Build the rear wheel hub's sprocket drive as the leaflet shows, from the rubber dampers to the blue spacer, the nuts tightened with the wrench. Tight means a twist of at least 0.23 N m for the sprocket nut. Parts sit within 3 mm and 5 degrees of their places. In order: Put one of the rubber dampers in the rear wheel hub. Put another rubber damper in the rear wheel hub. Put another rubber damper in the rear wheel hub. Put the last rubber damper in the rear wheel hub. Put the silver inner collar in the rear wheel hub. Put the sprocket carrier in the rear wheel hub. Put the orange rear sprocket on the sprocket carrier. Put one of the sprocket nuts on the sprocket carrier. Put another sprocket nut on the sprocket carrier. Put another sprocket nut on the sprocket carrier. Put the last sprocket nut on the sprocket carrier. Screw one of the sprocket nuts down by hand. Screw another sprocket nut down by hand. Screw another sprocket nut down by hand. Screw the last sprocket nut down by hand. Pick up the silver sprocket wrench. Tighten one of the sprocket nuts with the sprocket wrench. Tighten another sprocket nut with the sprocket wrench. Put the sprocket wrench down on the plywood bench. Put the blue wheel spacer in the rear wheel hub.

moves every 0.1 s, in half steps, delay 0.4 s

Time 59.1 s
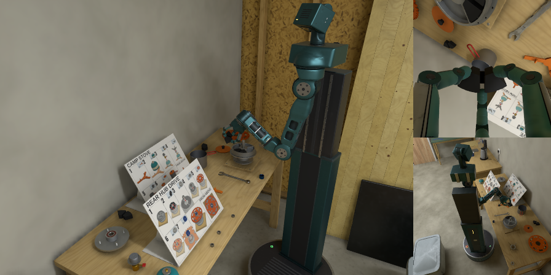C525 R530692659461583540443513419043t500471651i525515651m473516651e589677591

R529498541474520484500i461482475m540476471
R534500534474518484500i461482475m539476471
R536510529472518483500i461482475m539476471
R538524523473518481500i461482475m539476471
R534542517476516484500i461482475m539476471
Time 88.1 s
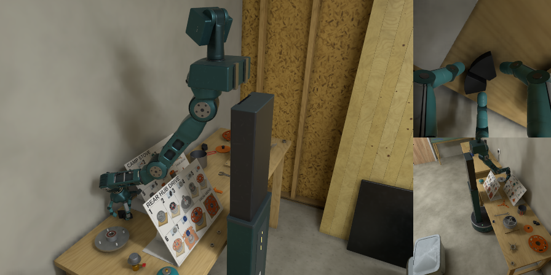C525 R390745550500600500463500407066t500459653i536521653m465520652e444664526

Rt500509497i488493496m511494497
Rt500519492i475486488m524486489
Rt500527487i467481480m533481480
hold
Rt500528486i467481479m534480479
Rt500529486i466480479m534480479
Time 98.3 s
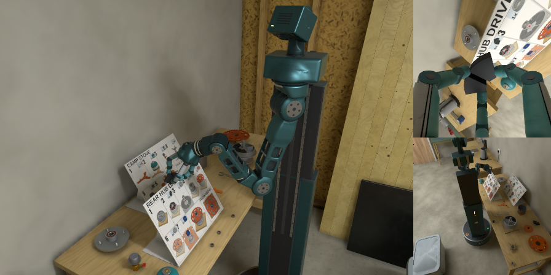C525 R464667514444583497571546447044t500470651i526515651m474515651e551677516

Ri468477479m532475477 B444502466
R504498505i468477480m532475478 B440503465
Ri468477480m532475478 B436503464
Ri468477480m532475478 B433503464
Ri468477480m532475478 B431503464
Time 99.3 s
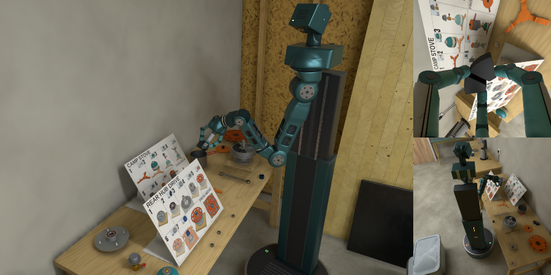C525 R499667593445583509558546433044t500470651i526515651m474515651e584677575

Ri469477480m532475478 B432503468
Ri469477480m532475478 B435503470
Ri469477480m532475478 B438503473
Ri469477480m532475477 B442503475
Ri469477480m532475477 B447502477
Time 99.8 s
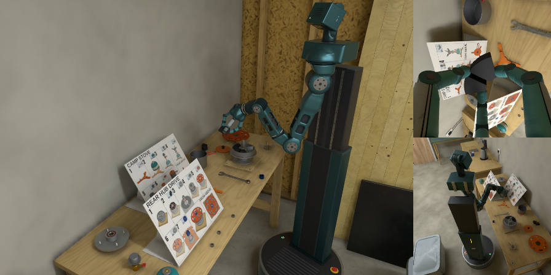C525 R529667637446583516548546425044t500470651i526515651m474515651e610677607

Ri469477480m532475478 B451502480
R497500495i469477480m532475478 B456502481
Ri469477480m532475478 B463502484
Ri469477480m532475477 B469501488
Ri469477480m532475477 B476501492
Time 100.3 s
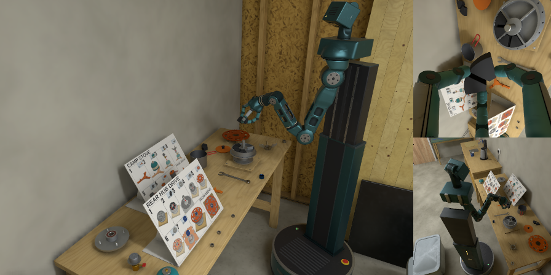C525 R556666668448583522540546421044t500470651i526515651m474515651e634677630

Ri469477480m532475478 B483501494
Ri469477480m532475478 B490501497
Ri469477480m532475478
Ri469477480m532475477
Ri469477480m532475477
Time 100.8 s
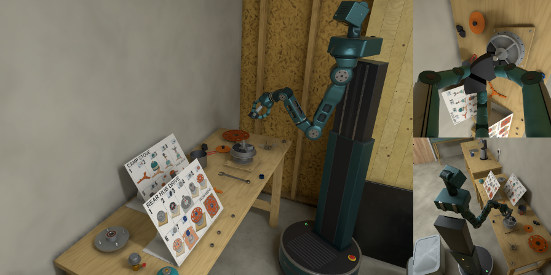C525 R572666682449583524536546419044t500470651i526515651m474515651e647677640

Ri469477480m532475478
Ri469477480m531475478
Ri469477480m531475477
Ri469477480m531475477
Ri469477480m531475478
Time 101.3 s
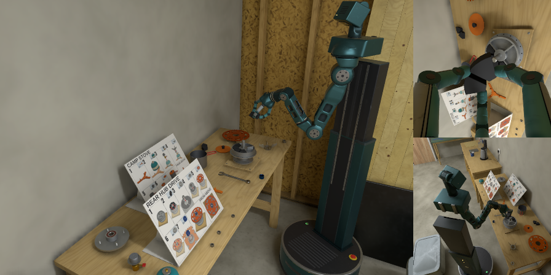C525 R572667682450583524536546419044t500470651i526515651m474515651e648677641

Ri469477480m531475478
Ri469477480m532475478
R500500500i469477480m532475478 B500500500
R498506502496506500500i469477480m531475478
R494514503492512499500i469477480m531475478
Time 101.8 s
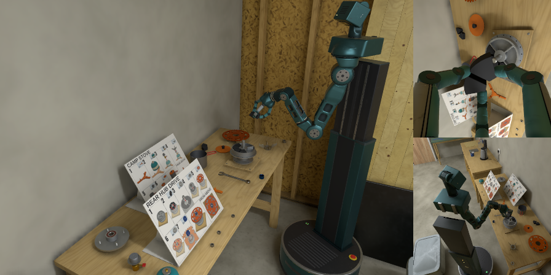C525 R572667683450583524536546419044t500470651i526515651m474515651e648677641

R487532505488518503500i469477480m531475478
R485550506485524508500i469477481m531475478
R485556508486526513500i470477481m531475478
R483552508488528515500i470477480m531475478
R481544510486528515500i470477480m531475478
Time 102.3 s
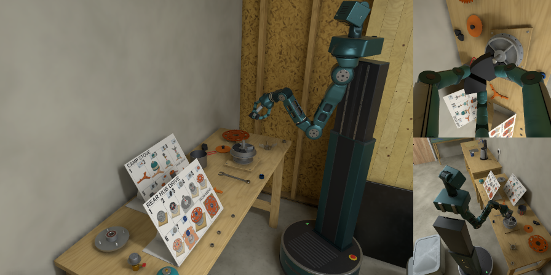C525 R570670683451584524529541414044t500470651i526515651m474515651e647677641

R481538512485528512500i470477481m531475478
R480542516483530506500i470477481m531474478
R482550520480530502500i470477481m531474478
R484552520478528496500i470477481m531474478
R486550519479526490500i470477481m531474478
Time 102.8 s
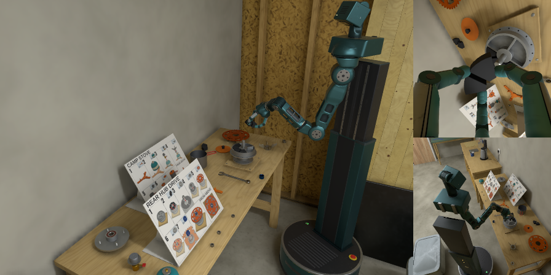C525 R565684686447581526500531405044t500470651i526515651m474515651e650677639

R488536515480522486500i470477481m531474478
R489520511480520482500i470477481m531474478
R489506505480520478500i470477481m531474478
R488498501481518476500i470477481m531474478
R488494499481516476500i470477481m531474478
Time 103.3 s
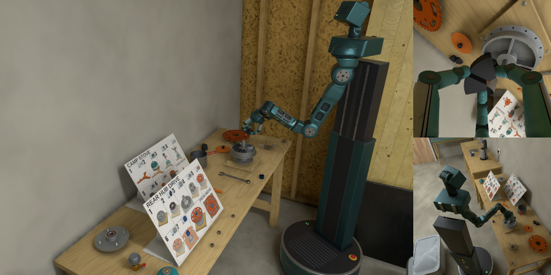C525 R561697691459588522477513404044t500470651i526515651m474515651e639674643

R490496497481516474500i470477481m531474478
R491506495481516474500i470477481m531474478
R491522495485516474500i470477481m531474478
R493548495488512479500i470477481m531474478
R494566495491508487500i470477481m531474478
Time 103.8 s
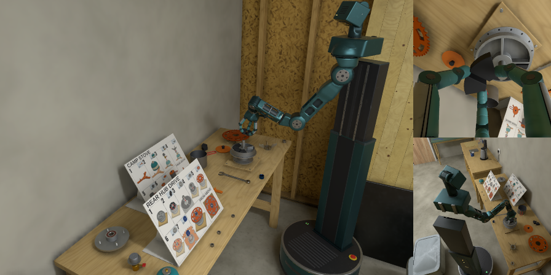C525 R559698691483598509462502408044t500470651i526515651m474515651e621663650

R498558498497504494500i470477481m531474478
R500538500i470477481m531474478
R500518500i470477481m531474478
Ri470477481m530474478
Ri470476481m530474478
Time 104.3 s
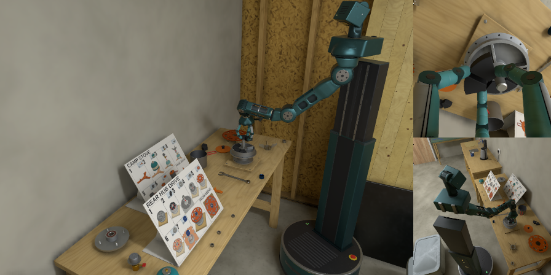C525 R558710690500600500453500412044t500470651i526515651m474515651e612654653

Ri470476481m530474478
Ri470476481m530474478
R500502500498500500500i470476481m530474478
R500504500i470476481m530474478
R500506500i471476481m530474478
R500508500i471476481m530474478
R500508500i471476481m530474478
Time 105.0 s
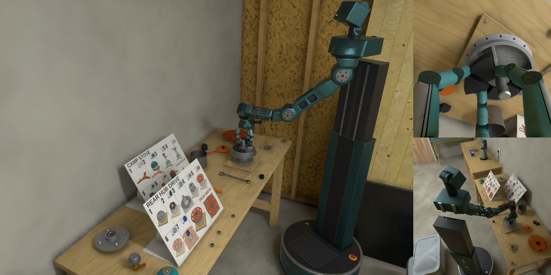C525 R558713690500600500453500412044t500470651i526515651m474515651e612654653

R500508500i471476481m530474478
R500508500i471476481m530474478
R500510500i471476481m530474478
R500510500i471476481m530474478
R500508498i471476481m530474478
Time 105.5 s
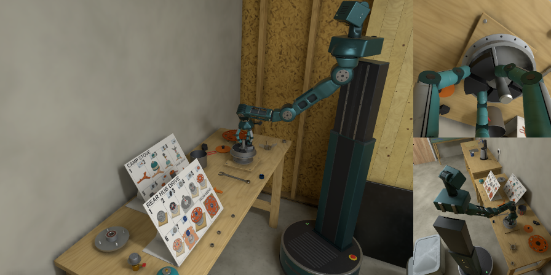C525 R558715690500600500453500412044t500470651i526515651m474515651e612654653

R500508498i471476481m530474478
R502508500i471476481m530474478
R500504500i471476481m530474478
Ri471476481m530474478
R500500500i471476481m530474479
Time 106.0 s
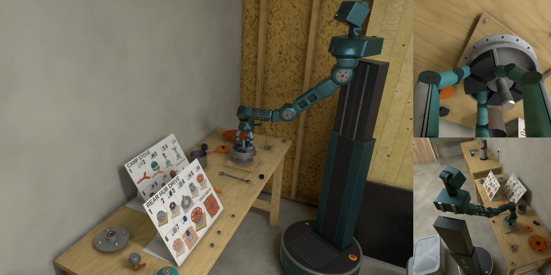C525 R558718690500600500453500412044t500470651i526515651m474515651e612654653

Ri471476481m530474479
Rt500522491i478484489m524482487
Rt500507498i493494498m507494498
Rt500499500i501500500m499500500
Rt500499500
Rt500499500i501500500m499501500
Rt500498500i501501500m498501500
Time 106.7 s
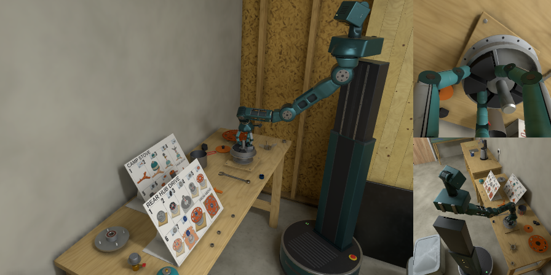C525 R558718690500600500453500412044t500470652i526515652m474515651e612654653

Rt500496500i504502500m496502501
Rt500495500i505503500m494503501
Ri503502500m493504501
Rm492505501
Rm491505502
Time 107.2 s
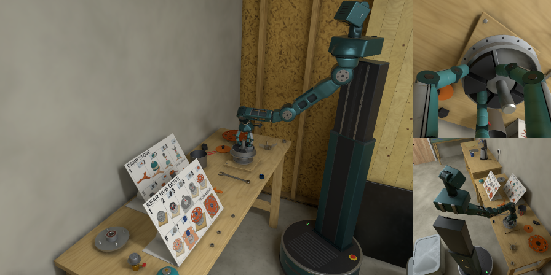C525 R558718690500600500453500412050t500466652i529517652m472516651e612654653

Rm491505502
Rm491505502
Rm490506502
hold
Rm489506502
Rm489507503
Rm488507503
R496500500
R496492500m488507503
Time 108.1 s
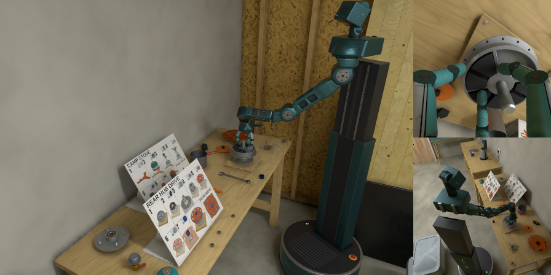C525 R558718690500600500453500412058t500461652i533519652m469518651e612654653

R494482499m488507502
R498474500m501500499
R502464498t500497500i503502500m505497498
R504450498502500502500
R506442499505498507500m504498499
R511448493508494517500
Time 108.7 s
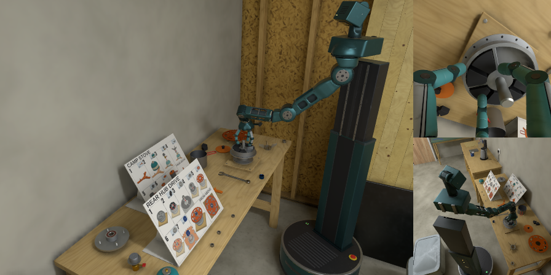C525 R557715690500600500453500412067t500461652i533519652m458524654e612654653

R514462487513490526500
R516480484515488528500
R516494480517488528500
R513504475517486528500
R507506471517484526500
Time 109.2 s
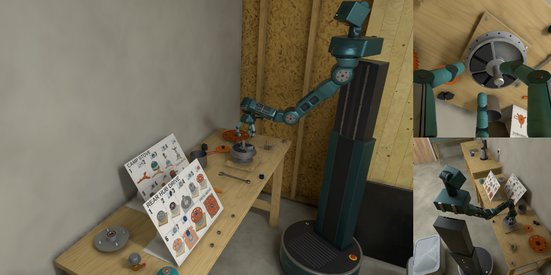C525 R559701689487599506456500410066t500459652i536521652m464521652e620662650

R501506460515482526500
R494504447513480524500
R490500432514476522500
R489496422512472519500
R492492415510470515500
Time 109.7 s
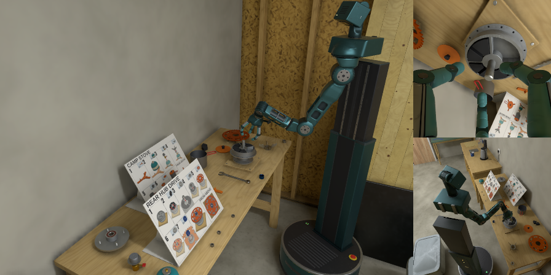C525 R561701681461591517469504405066t500459652i536521652m464521652e638673641

R496490415509468509500
R505486424510468499500
R510484433509468493500
R509486435507470491500
R507490438505472491500
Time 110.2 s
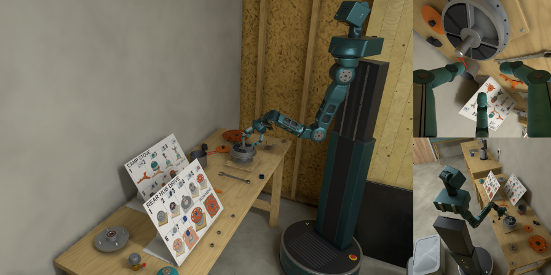C525 R558699660443581514494512401066t500459652i536521652m464521652e651678634

R506496450504478496500
R506504464504484504500
R504504482
hold
R500500500
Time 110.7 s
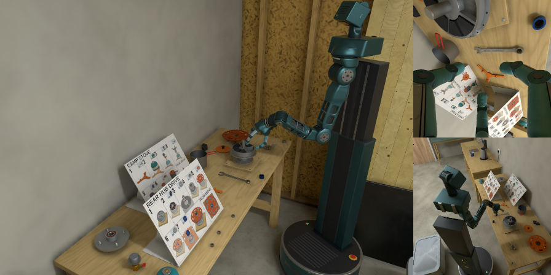C525 R560696643446584505521519404066t500459652i536521652m464521652e655679631

hold
hold
B504500495
B510500486
B518500475
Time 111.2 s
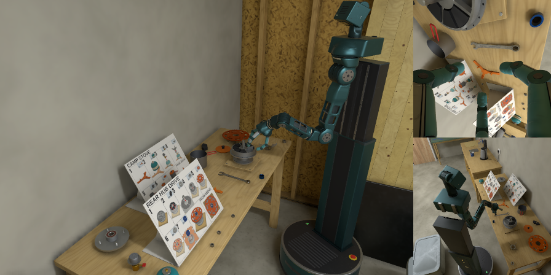C525 R561697640444583504524520405066t500459652i536521652m464521652e657679631

R494504499 B524499465
R494504500 B530499456
B536498450
R498500502 B542498443
B546497437
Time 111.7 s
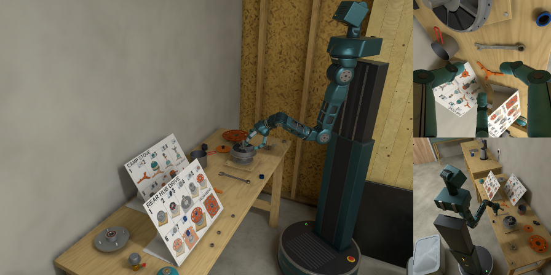C525 R555696645444583507517520404066t500459652i536521652m464521652e650679630

B550497431
B553496427
B556496423
B557496422
B558495421
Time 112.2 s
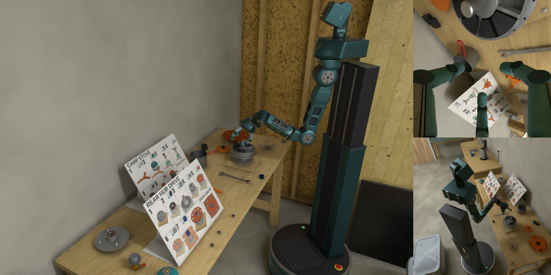C525 R538696665447583520495520402066t500459652i536521652m464521652e627679629

B558495420
R502500504 B557495423
B556496426
B554496429
B550496432
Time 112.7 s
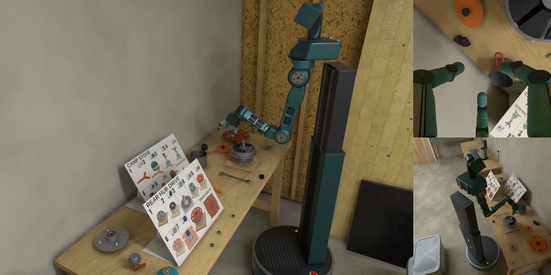C525 R522697697456583535466520408066t500459652i536521652m464521652e596679636

R502500499 B546496437
B541497445
B536498453
B531498460
B524498467
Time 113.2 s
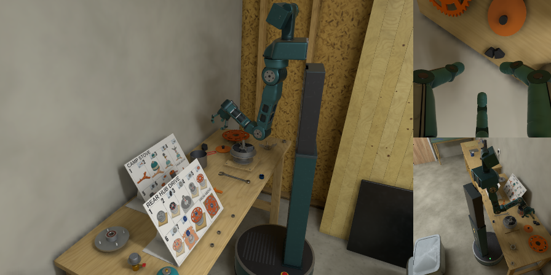C525 R516697729467583545442520421066t500459652i536521652m464521652e571679650

B517499477
R501498498 B511499487
R501498496 B505499493
hold
hold
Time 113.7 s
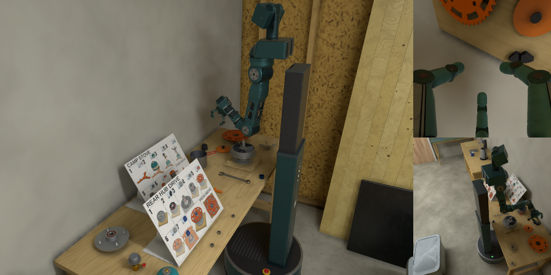C525 R516697747474583549432520430066t500459652i536521652m464521652e559679660

hold
hold
hold
hold
hold
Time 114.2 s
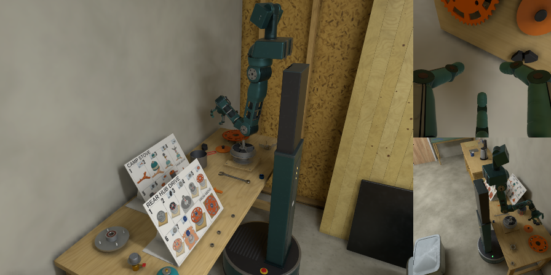C525 R516697747474583550431520431066t500459652i536521652m464521652e558679661

hold
R488508496497496498500 B500500500
R474520491495492496500
R464536485502490501500
R455548480506486505500
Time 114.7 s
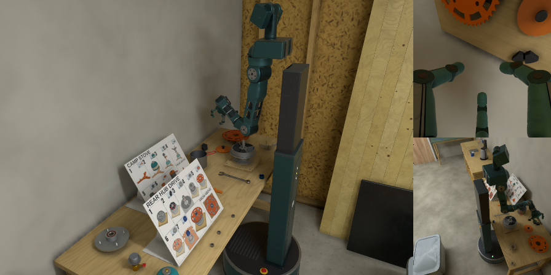C525 R517697748474583550431520431066t500459652i536521652m464521652e558679661

R452554484495486496500
R452556491483486487500
R456552494475488483500
R462544494473490482500
R467536490475490481500
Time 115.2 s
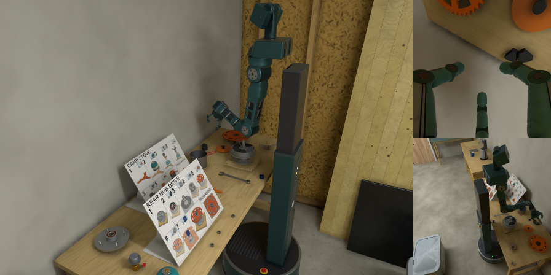C525 R506707744471584546438520424066t500459652i536521652m464521652e558679659

R471534488473490479500
R475534486473492479500
R475536486475492481500
R476542489476492482500
R480544490481494483500
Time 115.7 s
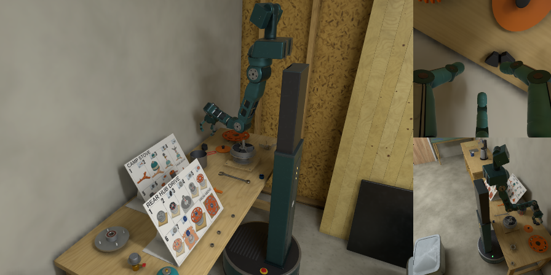C525 R496720741484596521450510414066t500459652i536521652m464521652e546675670

R488540493489496489500
R495532496494498495500
R500518497
hold
hold
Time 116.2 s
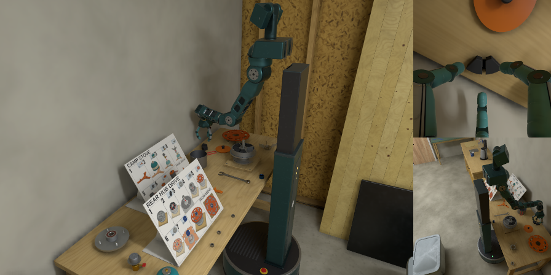C525 R491731737500600501456501410066t500459652i536521652m464521652e534669678

hold
R499516502
R499530502
R499538502
R499540502
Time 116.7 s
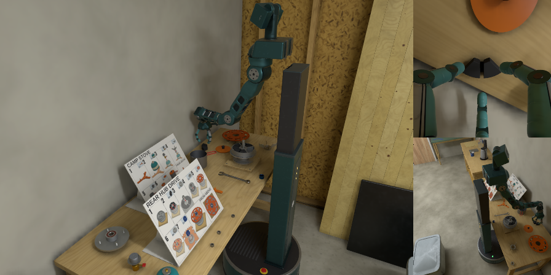C525 R491734737500600500456500410066t500459652i536521652m464521652e534668678

R499536502
R499526502
R500514500
hold
hold
